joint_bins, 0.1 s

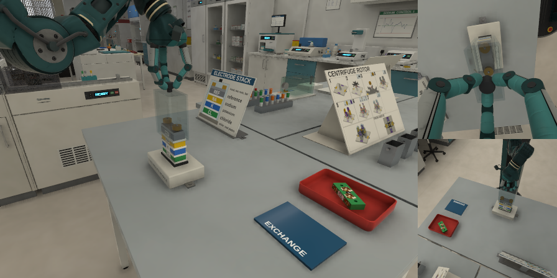R joints -29 36 91 -36 -104 -133, 537 185 263, 0 0 -100, -82 57 0, 18, tips 0 -17 151, 14 8 151, -15 9 151. Torso joints 834. Base. Camera 328 -419 385, 44 80 -41, 88 -48 0

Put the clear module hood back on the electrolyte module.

128 124 124 129 134 133 5 128 128 128 128 128 128 128 128 128 128 128 128 128
